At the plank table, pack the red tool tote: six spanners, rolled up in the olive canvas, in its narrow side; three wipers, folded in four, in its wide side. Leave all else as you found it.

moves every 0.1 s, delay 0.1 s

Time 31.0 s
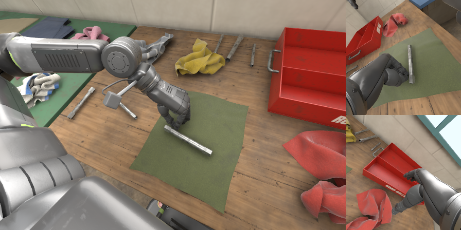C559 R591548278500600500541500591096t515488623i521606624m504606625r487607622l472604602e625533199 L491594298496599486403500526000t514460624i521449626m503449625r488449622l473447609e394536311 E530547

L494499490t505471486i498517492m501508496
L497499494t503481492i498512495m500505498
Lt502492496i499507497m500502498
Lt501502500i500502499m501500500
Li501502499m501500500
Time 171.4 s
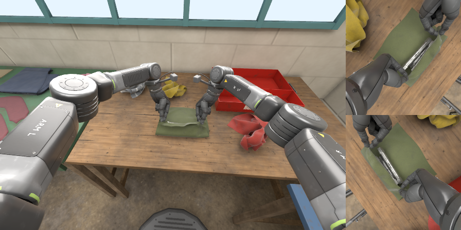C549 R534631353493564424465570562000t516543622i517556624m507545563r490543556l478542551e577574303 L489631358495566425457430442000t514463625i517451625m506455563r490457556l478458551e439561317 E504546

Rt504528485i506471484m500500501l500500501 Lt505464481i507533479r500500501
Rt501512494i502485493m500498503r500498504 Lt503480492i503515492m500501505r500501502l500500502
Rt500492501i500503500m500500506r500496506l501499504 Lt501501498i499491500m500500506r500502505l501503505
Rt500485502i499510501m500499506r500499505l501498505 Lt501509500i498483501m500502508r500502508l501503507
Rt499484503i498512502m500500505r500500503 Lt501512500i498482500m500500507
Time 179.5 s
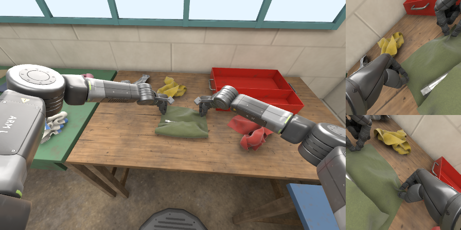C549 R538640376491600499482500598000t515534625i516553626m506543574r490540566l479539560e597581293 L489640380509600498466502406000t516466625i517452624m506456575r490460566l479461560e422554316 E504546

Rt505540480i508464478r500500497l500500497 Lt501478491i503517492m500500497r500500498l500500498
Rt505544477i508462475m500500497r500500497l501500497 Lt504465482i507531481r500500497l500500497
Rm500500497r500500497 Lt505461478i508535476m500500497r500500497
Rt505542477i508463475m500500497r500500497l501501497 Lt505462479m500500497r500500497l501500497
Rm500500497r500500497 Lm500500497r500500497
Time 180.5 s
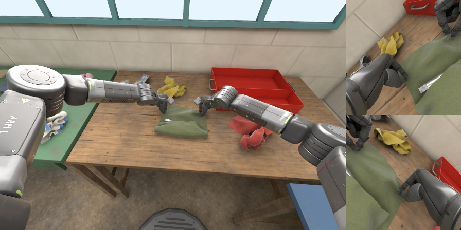C549 R538640376491600498482500598000t516536625i517550625m506543565r491541558l479540552e597581293 L489640380509600499466502406000t513461624i518455624m506456566r490460559l479460553e422554316 E504546

R500499499l500501499 L498498499
R500496499m500501499r499501499l500501499 L498495499m500499498r500499499l500499499
R500493498r500502499 L498492498r500499499l500499499
R500489497l500501500 L499490497r500499499e498492499
R500488495 L500489496i507532477r499499499e498492499
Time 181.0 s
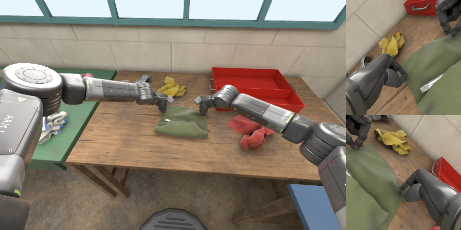C549 R538638375492600498482500598000t516536625i517550625m506545563r490542556l478541551e598580292 L489638379509600499466502406000t510460623i518455623m506455563r490458557l478458551e421553315 E504546

R499487494 L500487495t511468482i506527479e498490499
R499487494 L499487494t509482490i503511492m500500499r500499499l500500499
R499486494 L498486494t508490496i502503498m500499498r500499498l500499498
R499487493 L498488493t507499500i501496502r500499498
R498490494 L499490494t505507503i499490505m500499498r500499498l500499498
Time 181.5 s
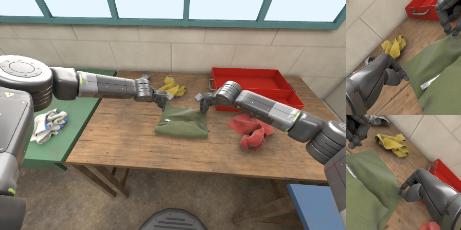C549 R538632372492600499482500598000t516536625i517550625m506545563r490543556l478542551e600578291 L488632377509600499466502406000t510444616i520468617m506454562r490457555l478457550e419548314 E504546

R499493496 L500493496t504515506i499484508m500500498
L500496498m500501502r500500502l501501502
R500498499 Lt504518506i499483507m500503514r500503513l501504511
Lt504511505l501504511
Lt504509504i500488504
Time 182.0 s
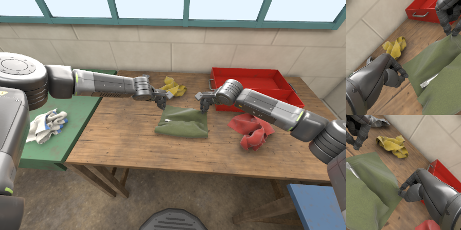C549 R537630371491600498482500598000t516536625i517550625m506545563r490543556l478542551e601576291 L488630376509600499466502406000t509456621i519457623m506456569r490459561l478460555e417546313 E504546

hold
Lt502499500i500497500
L500499500t501498500i499499500
L501500501t501504500i498492500
L502501501i499490501
L502501502500501500500t501503500i499494500
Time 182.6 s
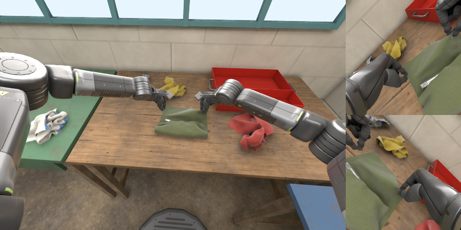C549 R537630371492600498482500598000t516536625i517550625m506545563r490543556l478542551e601576291 L488630376509600499466502406000t513462624i518448626m506456574r490459566l478461560e418546314 E504546

L502501502t501504500i499495500
L502501502t501505500i498495499
L502501502
L502501502499500500500t501503501i499496500
L502501502499501500500t501503500i499496500
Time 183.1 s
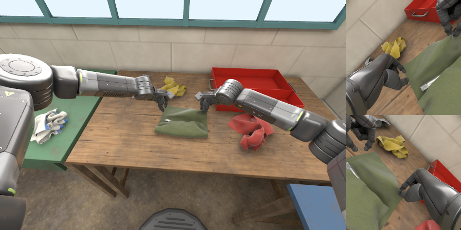C549 R537630371492600498482500598000t516536625i517550625m506545563r490543556l478542551e601576291 L490632378509600498465501406007t514469624i516438625m506456574r490459566l478461560e420548314 E504546

L502501502t500505500i499494500
L502501503
L502501502t500504500i500496500
L502501502t500504500i500496500
L502501502500501500500t500505500i500495500
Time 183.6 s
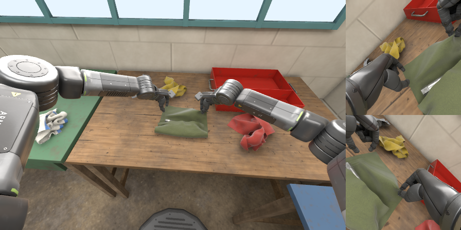C549 R537630371492600498482500598000t516536625i517550625m506545563r490543556l478542551e601576291 L491633379508600497464501407016t515475624i515431625m506456574r490459566l478461560e422549315 E504546

L503501502t500505500
L502501502t500505500i500496500
L502501502499500500500t501505500i500496500
L502502502t500505500i500495500
L502502502t500504500i500496500
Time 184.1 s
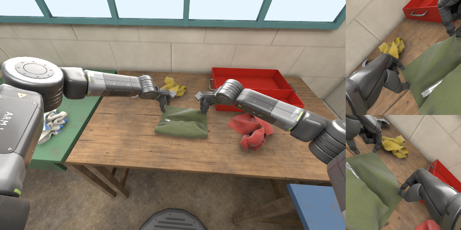C549 R537630371492600498482500598000t516536625i517550625m506545563r490543556l478542551e601576291 L492634381508600496463500407026t515482624i515425625m506456574r490459566l478461560e424550316 E504546

L501503501500501500500t500503500i500497500
L501504501
L500507500
L500508499
L499508499e506503502
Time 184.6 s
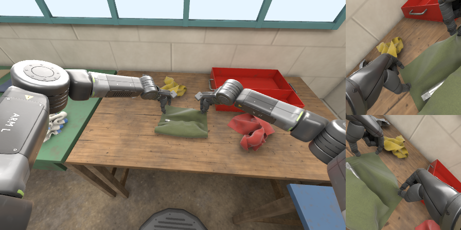C549 R537630371491600498482500598000t516536625i517550625m506545563r490543556l478542551e601576291 L493637382508600496462499407033t515486624i515420625m506456574r490459566l478461560e426552316 E504546

L500507499e505503501
L500506499
L500504499
L499502499
Li500499500
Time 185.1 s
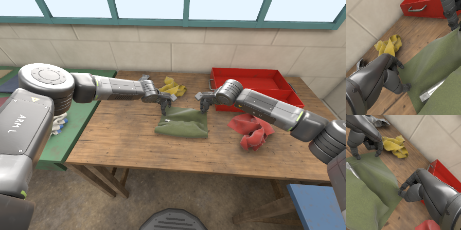C549 R537630371491600498482500598000t516536625i517550625m506545563r490543556l478542551e601576291 L493640382508600496463499407033t515486624i515421625m506456574r490459566l478461560e427554316 E504546

hold
hold
Lt500495500i500504500
hold
Li500505500
Lt500496500i500505500
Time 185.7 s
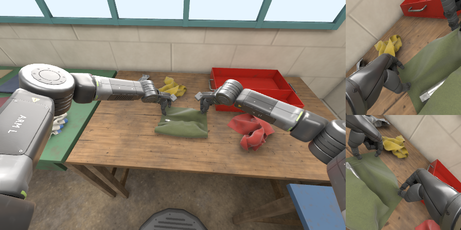C549 R537630371491600498482500598000t516536625i517550625m506545563r490543556l478542551e601576291 L493640383509600496463500407029t515484624i515423625m506456574r490459566l478461560e427554317 E504546

Lt500496500
Lt500496500i500504500
Lt500496500i500504500
Lt500496500i500504500
Lt500495500i500504500
Lt499495500i500504500
Lt499495500i500504500
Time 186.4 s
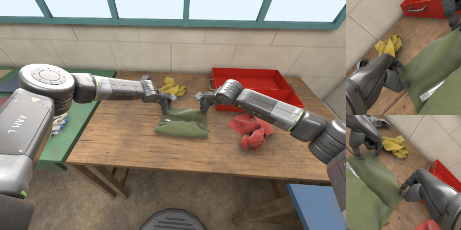C549 R537630371491600498482500598000t516536625i517550625m506545563r490543556l478542551e601576291 L493640383509600496463500407023t516480625i515428625m506456574r490459566l478461560e427554317 E504546

L499502498500500501500t499495500i500504500
Lt499494500i500505500
Lt499493499i500505500
Lt499493499i500505500
Lt499493499i500505500
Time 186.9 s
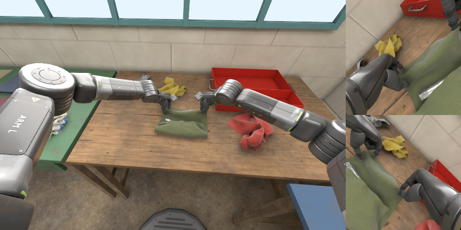C549 R537630371491600498482500598000t516536625i517550625m506545563r490543556l478542551e601576291 L493640382508600496463499407017t516476625i515433625m506456574r490459566l478461560e427554317 E504546

Lt500495500i500505500
Lt500496500i500506500
Lt500496500i500506500
Lt500495500i501506500
Lt500495500i501506500
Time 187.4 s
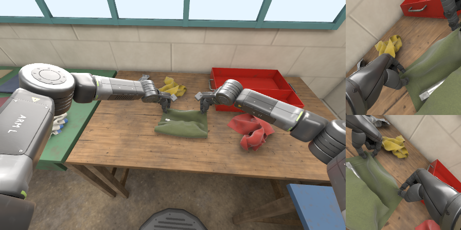C549 R537630371491600498482500598000t516536625i517550625m506545563r490543556l478542551e601576291 L493640383508600497463500407005t515468624i515440626m506456574r490459566l478461560e427554317 E504546

Lt500495500i501507500
Lt500495500i501507499
Lt500495500i501508498
Lt500494500i501507498
Li501504499
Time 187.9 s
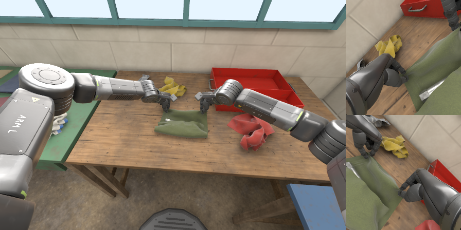C549 R537630371491600498482500598000t516536625i517550625m506545563r490543556l478542551e601576291 L493640383508600497463500407000t515463625i516447626m506456574r490459566l478461560e427554317 E504546

Lt501483494i503517494m500500499r500500498l501500499
Lt503469485i506532484m500500497r500500497l501500497
Lt506459476i509542473
Lm500500497r500500497l501500497
Lm500500497r500500497l501500497
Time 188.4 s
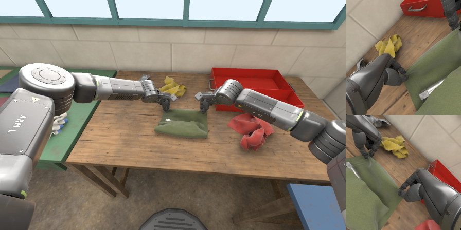C549 R537630371491600498482500598000t516536625i517550625m506545563r490543556l478542551e601576291 L493640382508600496463499407000t515461625i517447626m506456571r490459564l479461557e427554317 E504546

Lm500500497r500500497
Lm500500497r500500497l500500498
Lm500500497r500500497l500500498
Lm500500497l500499498
Lm500500497r500499498
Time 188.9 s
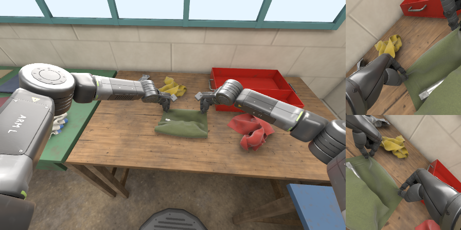C549 R537630371491600498482500598000t516536625i517550625m506545563r490543556l478542551e601576291 L493640382508600496463500407000t515460625i516447626m506456567r490460559l479461553e427554317 E504546

Lm500500497r500499498l500499499
Lm500499498l500499499
Lm500499498r499499499
Lr499499499l500499499
hold
Lr500499499
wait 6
L499501498
R500498499 L500499498
L500497497
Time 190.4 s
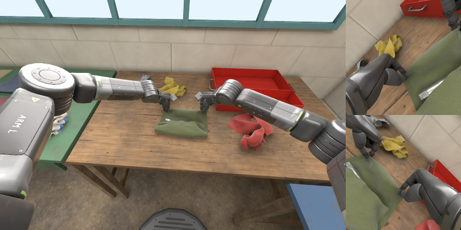C549 R537630371491600498482500598000t516536625i517550625m506545563r490543556l478542551e601576291 L493640382508600496463500407000t515460625i516447626m506455562r490457556l478459551e427554317 E504546

R500497498 L500493496
R499497497 L499490496
R499496496501500500500 L499488495501500500500
R499496495 L499487494502500500500
R499495494501500500500 L499486493503500499500
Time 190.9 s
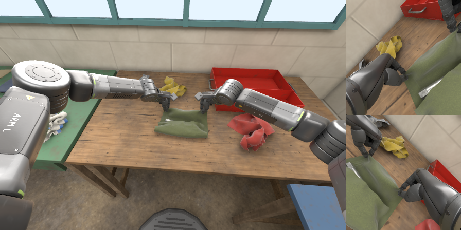C549 R537629370491600499482500598000t516536625i517550625m506545563r490543556l478542551e602576291 L493637381508600496463500407000t515460625i516447626m506455562r490457556l478459551e425552316 E504546

R498494493502500500500 L498486491503500499500
R498493491502500500500 L498486490503500500500
R498493489502500500500 L497486489503500500500e491491497
R498493487503500500500 L497488487504500500500e489492496
R498493486503500500500 L497489486505500500500
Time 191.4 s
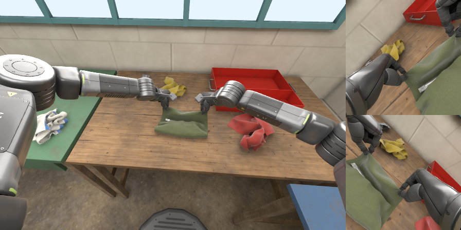C549 R537627367492600502482497598000t516536625i517550625m506545563r490543556l478542551e605576289 L492630377508600502463505407000t515459625i516446626m506455562r490457556l478459551e420547314 E504546

R498492485503500499500 L497491484505500500500
R497493484503500499500 L496491484505500499500t506461477
R496495483503500500500 L496493484504500499500
R497497483503500500500 L497495483504500500500
R498498483503500500500 L497497482505500500500
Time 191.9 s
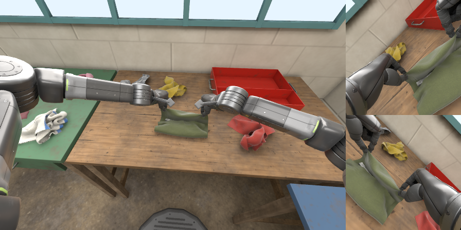C549 R535623360492599508482491598000t516536625i517550625m506545563r490543556l478542551e608576286 L490625370509599511463513408000t515459624i516446626m506455562r490457556l478459551e412547311 E504546

R498499482503500500500 L497499482505500500500
R497501482503500500500 L497500482505500499500
R496502482503500500500 L497501482505501499500e491507495
R497504483504500499500 L497502483504501500500
R498505484504500499500 L497504484504500500500
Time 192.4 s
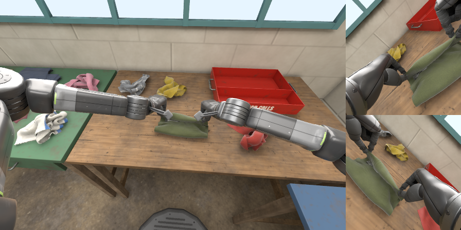C549 R534624351492599513482486597000t516536625i517550625m506545563r490543556l478542551e612578282 L489625361510598519463522410000t515459624i516446626m506455562r490457556l478459551e405551309 E504546

R498505485503500500500 L498505484504500500500
R498503489502500500500 L498503488
R499502492 L499501492501500500500
hold
R500500498
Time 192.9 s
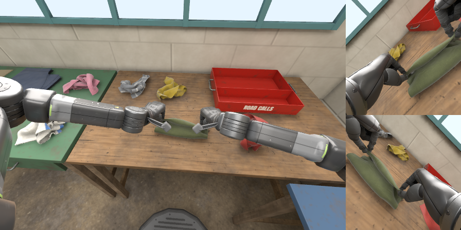C549 R533626345493598518482481597000t516536625i517550625m506545563r490543556l478542551e613581279 L488627355510596525463527411000t515459624i516446626m506455562r490457556l478459551e403555307 E504546

hold
L500499499
L500499499501500500500
hold
hold
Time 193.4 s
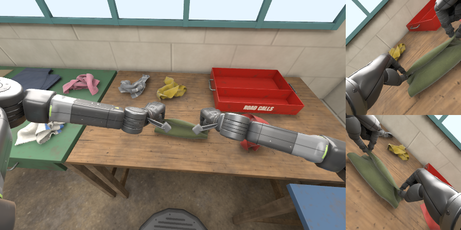C549 R533627345493598518482481597000t516536625i517550625m506545563r490543556l478542551e613581279 L488628355510596525463527411000t515459624i516446626m506455562r490457556l478459551e402555307 E504546

hold
hold
hold
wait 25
R500500498501500500500 L500500498
R499501496 L500501496
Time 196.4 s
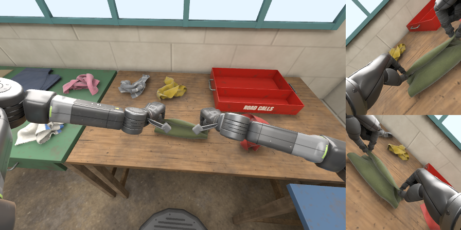C549 R533627345493598518482481597000t516536625i517550625m506545563r490543556l478542551e613581279 L488628355510596525463527411000t514459624i516446626m506455562r490457556l478459551e402555307 E504546

R499503493 L499502494501500500500
R499504492 L499503492502500499500
R499505490501500500500 L498504491502500499500
R498505490 L498504491502500500500
R498505490 L499504491502500500500
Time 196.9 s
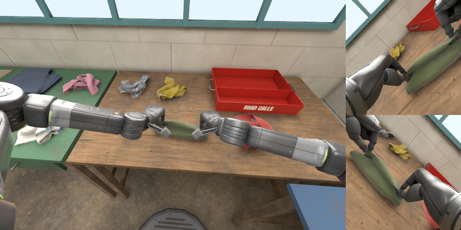C549 R532629342493598519482480596000t516536625i517550625m506545563r490543556l478542551e613583277 L487629353511596527463529412000t514459624i516446626m506455562r490457556l478459551e401558306 E504546

R499504491501500500500 L499504492502500500500
R499503493 L499503494
R499502495 L499502495501500500500
R499501497
R500500498
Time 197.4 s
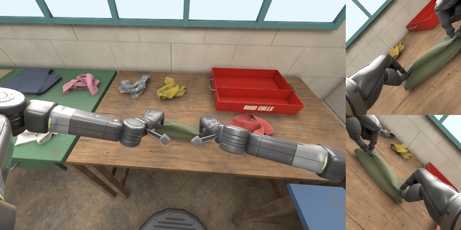C549 R532631339493598520482479596000t516536625i517550625m506545563r490543556l478542551e614585276 L487632349511595530463532413000t514459624i516446626m506455562r490457556l478459551e400561305 E504546

L500499499
hold
hold
hold
Ri508463475 Li509542474e502496502
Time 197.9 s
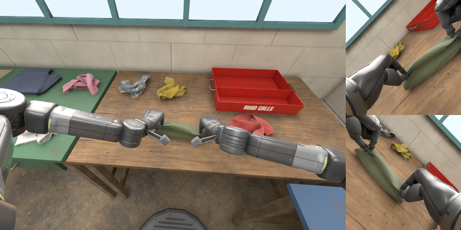C549 R532632338493598520482479596000t516536625i517550625m506545563r490543556l478542551e614585276 L487632349511595530463532413000t514459624i516446626m506455562r490457556l478459551e400561305 E504546

R500498499499500500500t503533484i505472484m500500502r500499502l500499501 L500499499499500500500t505470485i507533482m500501503r500500502l500501501
R500498498498500500500t501516494i502490495m500500506r500499504l501499502 L500498498498500500500t502487495i503516494m500502507r500501503l501501505
R500497498498500500500t500499499i499509500m500497509r500497507l501498507 L500498498498500500500t501505500i500496499m500500508r500502508l501503506
R499498498498500500500t499502499i499505500m500499508r500498508l500499505 L500497498498500500500t501501500i500500499m500499507r500501505l500501506
R499498498498500500500t499495500i498510500m500500506r500499505l500499503 L500498498498500500500t500507500i498494499m500500506
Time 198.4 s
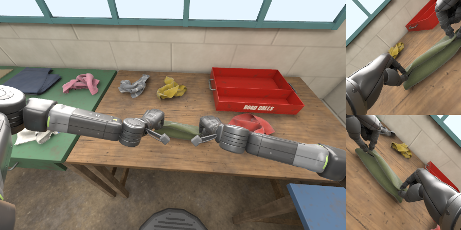C549 R532631338493598518482481597000t516537624i517552625m506544569r490541560l479540554e614584276 L487631349511595528463530412000t515460624i517446626m506457569r490459560l479460555e401559306 E504546

R499498498498500500500t499496500i498506500m500500502r500500502l500500502 L500498498497500500500t500504500i499496499r500500502l500500503
R500498497498500500500t500492500i499508500m500500501r500500501 L499498497497500501500t500508500i499492500r500501503
R499498496497500501500t500497500i500502500r500500501 L499497496497500501500t500503500i500497500r500500502
R499498493495500501500t500494500i499506500l500500501 L499497493495500500500t500507500i499493501r500500502
R498497491494500500500t500497500i499503500 L498497492494500500500t500503500i499497500r500500501
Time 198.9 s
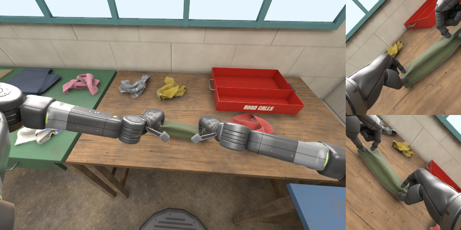C549 R531631337493599514482485597007t515531624i515563625m506543574r490540566l478540558e614583277 L486631348510597523463525411006t515468624i516438625m506457575r490460565l478461560e401557306 E504546

R498496490493500500500t500495500i499505500 L497497491493500501500t500506500i499494500
R498496490493500500500i500503500l501499501 L496497489493500501500t500502500i500498500
R501494492493501500500t500495500i500505500 L493493491493500501500t500505500i500495500
R503490494493502499500t500497500i500503500 L490489493494499502500t500502500i500498500
R506485498494502498500t500495500i500505500 L485485495495499502500t500504500i500496500
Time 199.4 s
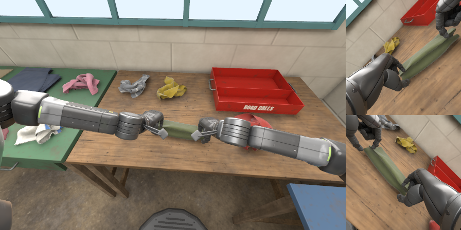C549 R531629332492600502483497598016t515525624i515568625m506543574r490540566l479539560e613581278 L484629343509599511463514408014t515474624i515433625m507457575r490460566l478461560e399553305 E504546

R508482500494502496500i500503500 L482483497496499503500e489478491
R509481501495503496500t500494500i500505500 L480481498496499503500t500503500i500496500
R508481501495503496500t500497500i500503500 L481481499497499503500t500502500
R509482501495503496500t500495500i500505500 L480482499497498503500t501503500i500497500
R508483501495502497500t500497500i500503500 L482483499497498503500
